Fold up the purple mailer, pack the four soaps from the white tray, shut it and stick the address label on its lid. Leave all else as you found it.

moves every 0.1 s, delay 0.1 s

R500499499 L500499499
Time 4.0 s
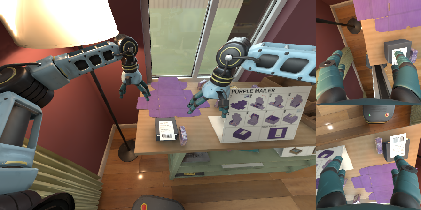C545 R548581323500600500401500515112t519434631i519566631m481566631r481434631e601524267 L471585352500600500599500485112t519566631i519434631m481434631r481566631e412541303 E508545

E491499
E467498
E434496
E400494
E376492
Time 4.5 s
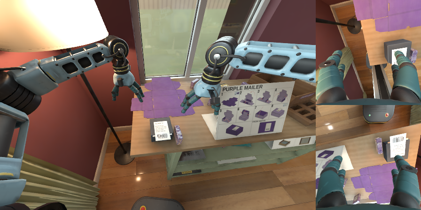C545 R538581327500600500400500504112t519434631i519566631m481566631r481434631e597524278 L458585348500600500600500496112t519566631i519434631m481434631r481566631e405541294 E502544

E366491
E372492
E393493
E426495
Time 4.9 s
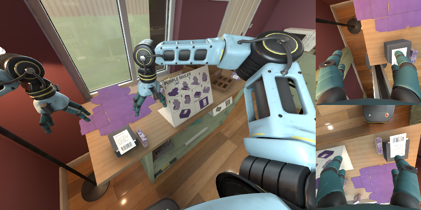C543 R483582334500600500412500453112t519434631i519566631m481566631r481434631e559525320 L404586311500600500588500547112t519566631i519434631m481434631r481566631e385542237 E472542

R501500499
L501500499
hold
hold
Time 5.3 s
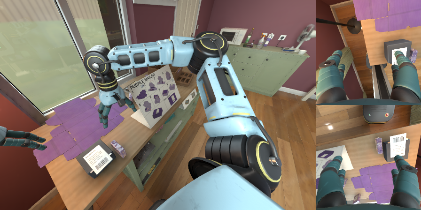C542 R458582327500600500426500433112t519434631i519566631m481566631r481434631e535525332 L387586285500600500574500567112t519566631i519434631m481434631r481566631e387543209 E458541

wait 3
L502500500
L505503502502498498500
L512507507504495494500
L521513513506490489500e498517505
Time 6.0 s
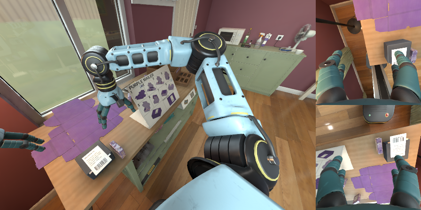C542 R457583326500600500427500432112t519434631i519566631m481566631r481434631e533525333 L386587284501600500573499568112t519566631i519434631m481434631r481566631e387543208 E457541

L531518519508486484500e497529504
L540521524510480478500e497537506
Re497501500 L547522528511474471500e498544503
L551519530510468464500e500551501
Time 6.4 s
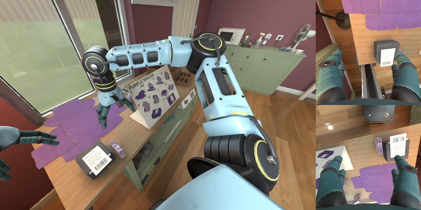C542 R457583326500600500427500432112t519434631i519566631m481566631r481434631e533525333 L393591289512599507565487575112t519566631i519434631m481434631r481566631e386550209 E457541

L552514530508463457500e502555496
L548507529504457451500e506562492
L539501527500453444500e510565487
L526495524496450438500e515568481
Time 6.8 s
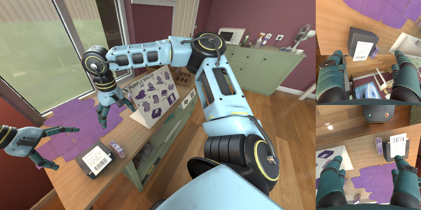C542 R457582326500600500427500432112t519434631i519566631m481566631r481434631e533525333 L412597300547583530516459590112t519566631i519434631m481434631r481566631e386566209 E457541

L508491519492448433500e521568474
L489491512488448429500e526566468
L469494503485449426500e530561462
L451500493484451425500e534555458
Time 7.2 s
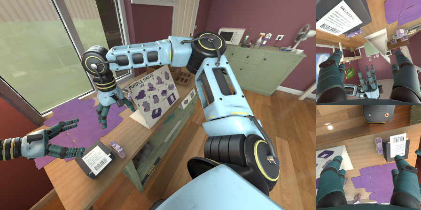C542 R457583326500600500427500432112t519434631i519566631m481566631r481434631e534525333 L418594308567544560442482579112t519566631i519434631m481434631r481566631e392588201 E457541

L436507482485453425500e537548454
L427515471487456427500e539541453
L423523461489459431500e540533453
L424528453492462436500e538525455
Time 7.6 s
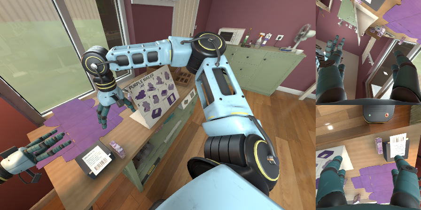C542 R457583326500600500427500432112t519434631i519566631m481566631r481434631e534525333 L400594306547507588424554537112t519566631i519434631m481434631r481566631e403604187 E457541

L429530448495465443500e536518458
L437530446497469451500e532512462
L446527448499473459500e528508468
L457523454500478468500e523504474
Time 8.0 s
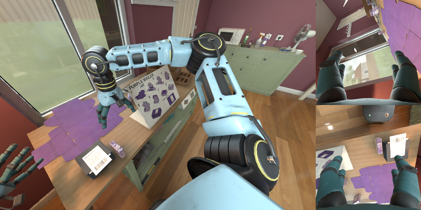C542 R457583326500600500427500432112t519434631i519566631m481566631r481434631e533525333 L375603291509495599467594507112t519566631i519434631m481434631r481566631e414610173 E457541

L469517463501483476500e517502481
L480511475501489485500e511501488
L490506486500494492500e506501494
hold
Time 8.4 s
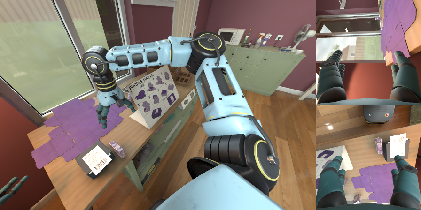C542 R457583327500600500427500432112t519434631i519566631m481566631r481434631e533525333 L363610278487496599497600504112t519566631i519434631m481434631r481566631e420611166 E457541

L500500498500499499500
hold
hold
hold
hold
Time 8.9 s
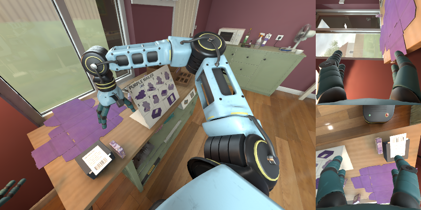C542 R457583327500600500427500432112t519434631i519566631m481566631r481434631e533525333 L362610276485496599499600504112t519566631i519434631m481434631r481566631e421611165 E457541

hold
L502498499
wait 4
R500500499
R498501496498499502500
R492502491495498504500
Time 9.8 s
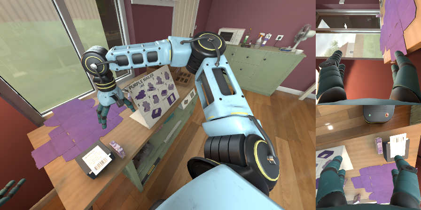C542 R457583327500600500427500432112t519434631i519566631m481566631r481434631e533525333 L362610276485496599499600504112t519566631i519434631m481434631r481566631e421611165 E457541

R484503484491496508500
R475504477486494512500e493519508
R466503469481493516500e491526510
R459501464476492520500e490534512
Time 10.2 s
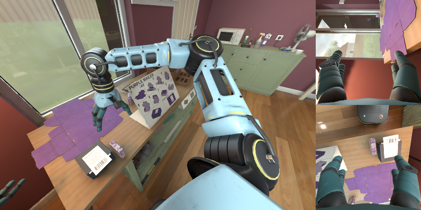C542 R452583322493599492430490430112t519434631i519566631m481566631r481434631e532528334 L362610276485496599499600504112t519566631i519434631m481434631r481566631e421611165 E457541

R453495461472493525500e491539512
R449487462468495530500e493546512
R446477468465499535500e496553511
R446468480462505538500e500559509
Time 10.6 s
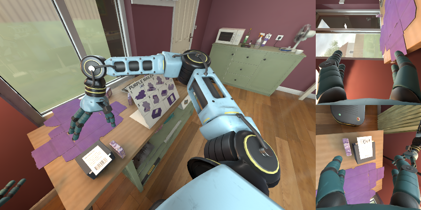C542 R437583310472589463442454433112t519434631i519566631m481566631r481434631e529539338 L362610276485496599499600503112t519566631i519434631m481434631r481566631e421611165 E457541

R447460499461511540500e502563506 Le499500500
R451457524460519541500e507566502
R459458553460528541500e512570497
R470468585461537539500e518572492
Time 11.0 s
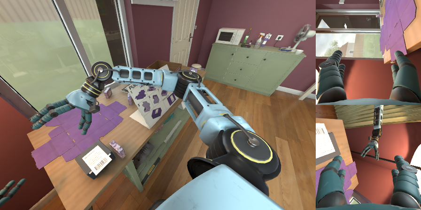C542 R418570306438548438467412465112t519434631i519566631m481566631r481434631e528557340 L362610276485496599499600503112t519566631i519434631m481434631r481566631e421611164 E457541

R486482616462546535500e522572486
R499494641458556531500
R506497644452561527500
R505497627445559523500
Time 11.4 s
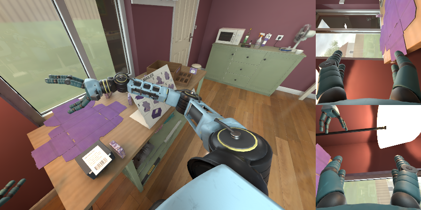C542 R410560337407493465502401514112t519434631i519566631m481566631r481434631e534579337 L362610276485496599499600503112t519566631i519434631m481434631r481566631e421611164 E457541

R501499597440552519500
R494503564437542517500
R488510535436533514500
R485519513437527511500
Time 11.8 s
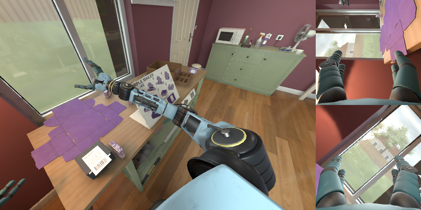C542 R410558374410471534544429556112t519434631i519566631m481566631r481434631e529593329 L362610276485497599499600503112t519566631i519434631m481434631r481566631e421611164 E457541

R489533501440523507500
R499550497443522501500
R512567497446521495500
R524579498450519490500
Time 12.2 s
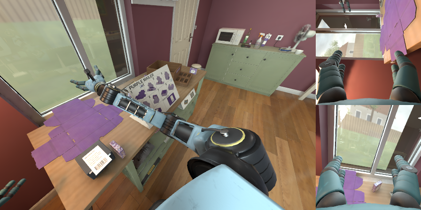C542 R406568379427499568567480571112t519434631i519566631m481566631r481434631e515598321 L362610276485496599499600504112t519566631i519434631m481434631r481566631e421611164 E457541

R531582496455516487500e489515478
R533578493461513486500e493514479
R530567489468509487500e495512482
R525552488475506490500e497509487
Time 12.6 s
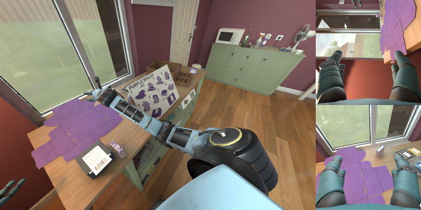C542 R415594379443543570579506561112t519434631i519566631m481566631r481434631e510603314 L362610276485496599499600504112t519566631i519434631m481434631r481566631e421611164 E457541

R518534491483504493500e498506492
R511518495
hold
R502502499498501499500
